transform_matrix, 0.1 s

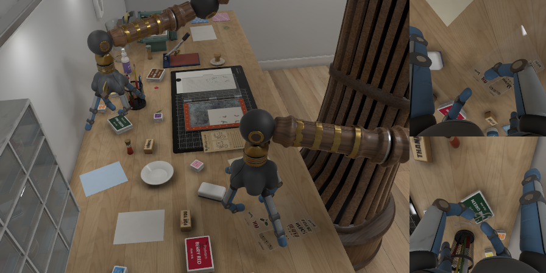R 794 -488 74, 1 -1 -100, 27 -96 1, 26, tips 0 -23 162, 131 0 170, 0 23 163, -131 0 170. L 656 147 51, 0 0 -100, -99 16 0, 47, tips 0 33 163, 141 0 162, 0 -34 163, -146 0 157. Base. Camera 1073 587 809, -41 -65 -64, -83 56 -5
right matrix: 0.962 0.271 0.013 0.794 0.271 -0.962 -0.007 -0.488 0.011 0.010 -1.000 0.074; gripper: 0.026; thumb: 0.000 -0.023 0.162; index: 0.131 0.000 0.170; middle: 0.000 0.023 0.163; ring: -0.131 0.000 0.170
left matrix: -0.161 -0.987 0.000 0.656 -0.987 0.161 0.001 0.147 -0.001 0.000 -1.000 0.051; gripper: 0.047; thumb: 0.000 0.033 0.163; index: 0.141 0.000 0.162; middle: 0.000 -0.034 0.163; ring: -0.146 0.000 0.157
base: 0.000 0.000 0.000

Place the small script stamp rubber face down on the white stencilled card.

right matrix: 0.923 0.381 0.058 0.769 0.382 -0.924 -0.018 -0.476 0.047 0.039 -0.998 0.093; gripper: 0.023; thumb: 0.000 -0.022 0.161; index: 0.137 0.000 0.165; middle: 0.000 0.020 0.161; ring: -0.137 0.000 0.165
left matrix: -0.160 -0.987 0.002 0.655 -0.987 0.160 0.000 0.147 -0.001 -0.002 -1.000 0.051; thumb: 0.000 0.034 0.164; index: 0.145 0.000 0.157; middle: 0.000 -0.033 0.163; ring: -0.146 0.000 0.158
